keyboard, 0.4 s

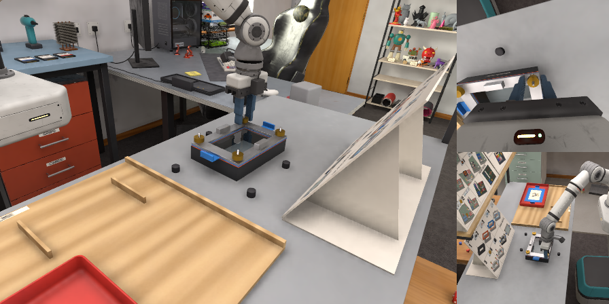R 60 311 777, 0 100 0, 70 0 72, 32. Base. Camera 369, 3 47 88, 100 -6 0

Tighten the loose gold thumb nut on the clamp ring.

> q19 x17
